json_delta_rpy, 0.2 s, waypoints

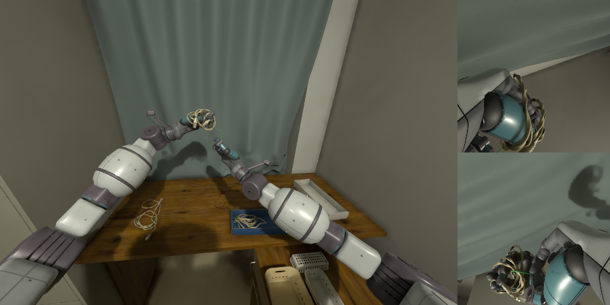R 789 57 573, -1 63 78, 92 32 -24, 0, tips 24 51 134, 29 65 136, 9 54 81. L 812 78 662, -43 -85 30, -90 44 0, 0, tips 23 -49 155, 30 -67 156, 7 -55 152. Base. Head 0 23. Camera 178 0 771, 92 0 -39, 0 -100 0

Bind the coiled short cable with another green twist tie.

{"right": {"position": {"x": -2.4, "y": -2.6, "z": 1.3}, "rotation": {"roll": 0.9, "pitch": 1.1, "yaw": 1.6}, "thumb": {"thumb_x": 1.4, "thumb_y": 7.8, "thumb_z": -3.8}, "index": {"index_x": 0.0, "index_y": -6.7, "index_z": -3.6}, "middle": {"middle_x": 0.0, "middle_y": 0.9, "middle_z": -1.3}}, "left": {"position": {"x": -1.3, "y": -0.5, "z": 0.1}, "rotation": {"roll": 0.0, "pitch": -0.1, "yaw": -3.7}, "thumb": {"thumb_x": 2.6, "thumb_y": -35.4, "thumb_z": -14.7}, "index": {"index_x": -1.9, "index_y": 24.4, "index_z": -10.8}, "middle": {"middle_x": 0.5, "middle_y": 4.2, "middle_z": -2.7}}, "base": {"forward": -0.2, "left": 0.1, "turn_left": 0.0}}
